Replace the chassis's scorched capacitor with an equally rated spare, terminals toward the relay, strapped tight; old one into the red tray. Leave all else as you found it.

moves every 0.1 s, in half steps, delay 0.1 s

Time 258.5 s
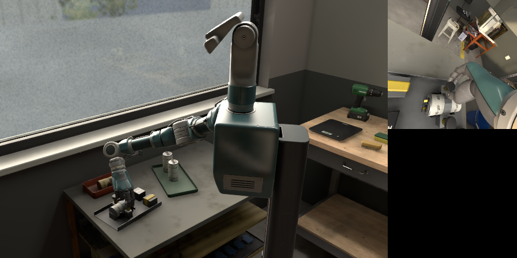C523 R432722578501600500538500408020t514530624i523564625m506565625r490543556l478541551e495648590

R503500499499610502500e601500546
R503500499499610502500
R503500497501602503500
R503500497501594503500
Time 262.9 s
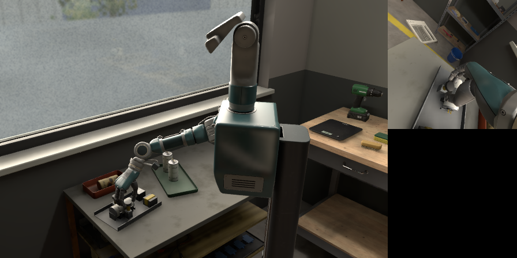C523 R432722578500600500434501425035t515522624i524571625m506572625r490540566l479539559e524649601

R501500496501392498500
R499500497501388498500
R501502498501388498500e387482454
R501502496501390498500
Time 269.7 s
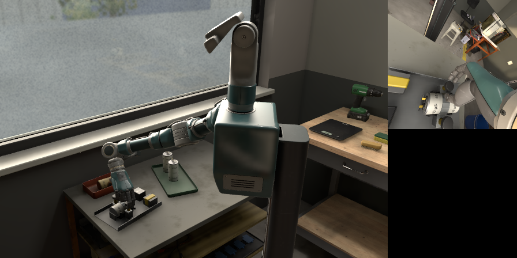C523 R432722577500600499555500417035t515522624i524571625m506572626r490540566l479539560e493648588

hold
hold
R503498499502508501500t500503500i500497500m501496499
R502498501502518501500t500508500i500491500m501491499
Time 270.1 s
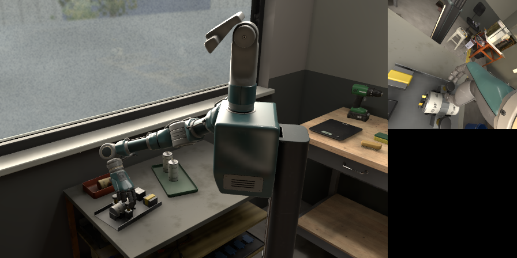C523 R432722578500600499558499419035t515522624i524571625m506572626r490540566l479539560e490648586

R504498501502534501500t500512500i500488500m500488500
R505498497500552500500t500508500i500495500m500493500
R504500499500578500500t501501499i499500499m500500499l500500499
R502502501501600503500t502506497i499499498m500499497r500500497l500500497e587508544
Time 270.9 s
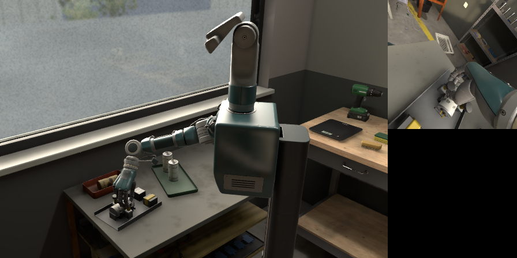C523 R433723578501600500453501412020t515530623i524565625m506566625r490540563l479539557e516650599

R501498498501588503500r500500497l500500498
R501498496501578503500r500500497l500500498e548498507
R501498496499574502500l500500498e542518492
R501498496499574502500r500501497l500501498
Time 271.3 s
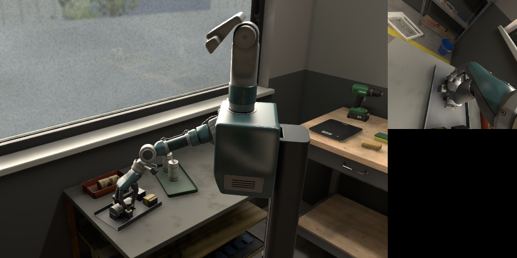C523 R433723578501600500410501456020t515530624i524565625m507565625r491540559l479540554e529648603

R500498494501574503500
R500498494501576503500e525560455
R499498496502586501500t501511497i499494499r499501499l500501499
R499498496502600501500
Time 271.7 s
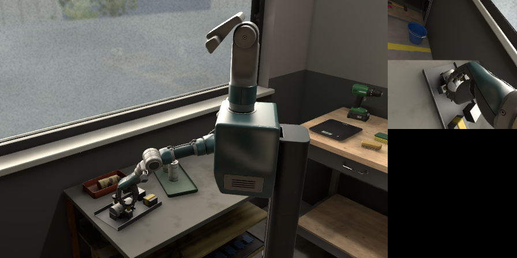C523 R433723578500600499401500512020t515530624i524564625m507565625r491541557l479541552e536657597

R499498497501610503500
R501498498501612503500r500502499
R501498498502612501500
R501498498503612499500e417542403
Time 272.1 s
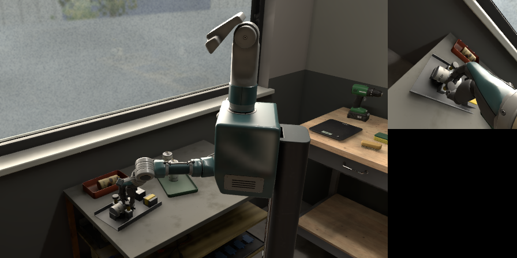C523 R433723578499600499439500580020t515529624i524564625m507565625r490543556l478542551e533675576

R501498498503612499500
R501498498502612501500
R501496496500582500500
R501496496501536498500
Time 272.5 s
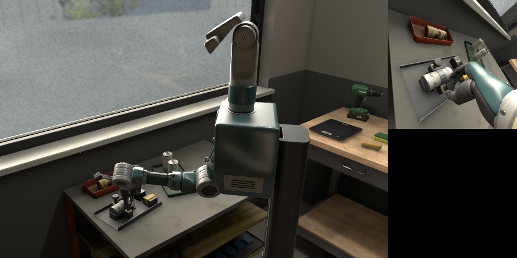C523 R432723578499600500516501599020t515529624i524564625m507565625r490543556l478542551e515682555

R503496497501508498500
hold
hold
Ri499495499m499495498
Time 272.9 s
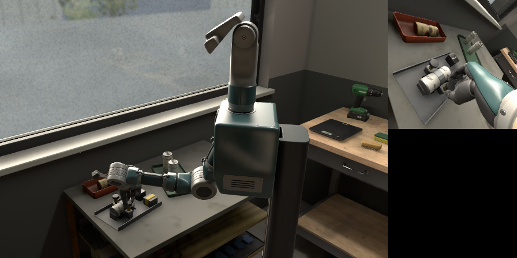C523 R433723578500600500524500597020t515529624i524564625m507565625r490543556l478542551e510682551

R501498496500498500500t500505498i499498499m500497499
R501498496500494500500t500499500i500500499m501500500
R501496496500488500500i500501500m500501500
R501496496500480500500t500498500i500501500m500502500
R501494498500468500500t500498500i500502500m500502500e528500530
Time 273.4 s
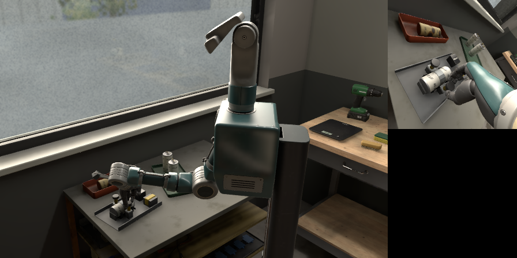C523 R433723578500600500518500598023t515528624i524566625m507567625r490543556l478542551e511682552

R501494498500454500500t500496500i500503500m500503500
R503496499500428500500t500495500i500505500m500505500r500499502l500499503
R503496499500402500500m500503500r500498506e581480582
R503498499500390500500r500498504l501497504
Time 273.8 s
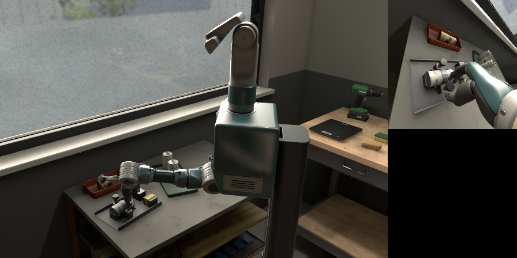C523 R432722578500600500474500597032t515524624i524570625m507571625r490543557l478541553e520682560

R503498497498388499500r500498506l501498503
R501498496498388499500r500499505l501499503e556428608
R501498496498390499500
R501498498498396499500l500500502
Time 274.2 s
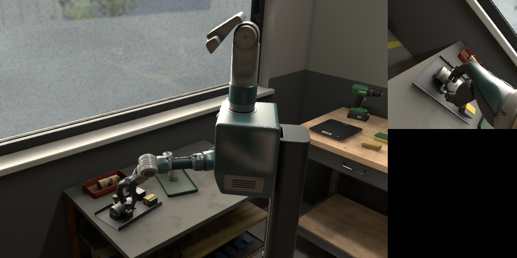C523 R433722578501600500411501546034t515522624i524571625m507572625r490540564l479539557e535671582

R501498498497404501500r500500501l500500502
R502498501497414501500r500500501
R501498503498424499500
R501496504498430499500
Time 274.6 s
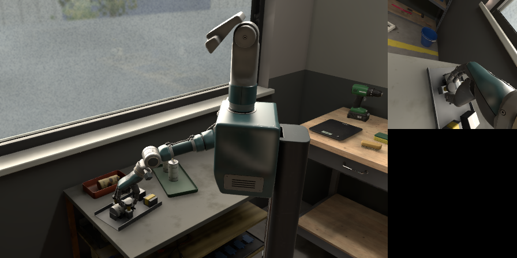C523 R433722577501600500402501478034t515522624i524572625m507572625r490540566l479539559e535653599

R501496504498430499500
R499496502497426501500
R501496498497422501500
R501498496500412500500
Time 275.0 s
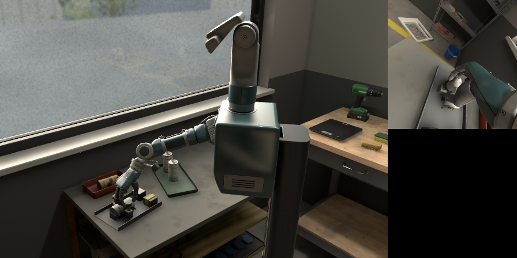C523 R433722578501600500428500431034t515522624i524572625m507572625r490540566l479539559e527648602

R501498496500400500500
R499500496498392499500
R499500497499388497500
R501502496501388498500e388484456
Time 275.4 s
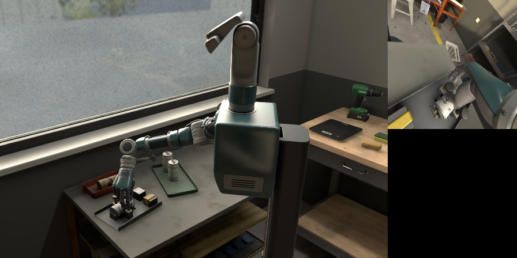C523 R432722578500600499494499400034t515522624i524572625m507572625r490540566l479539559e511651596

R503502497501390498500
R502500501503418499500
R503500499503462499500
hold
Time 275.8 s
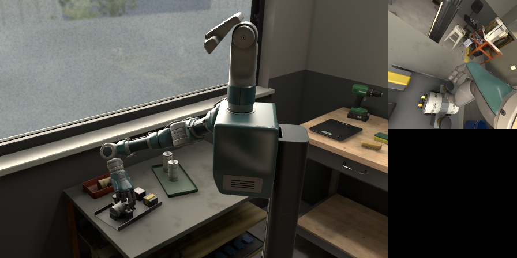C523 R432722578500600499558499418034t515522624i524572625m507572625r490540566l479539559e491648587

R504500499
R503498499500500500500
hold
Rt500502501i500497500m500496500
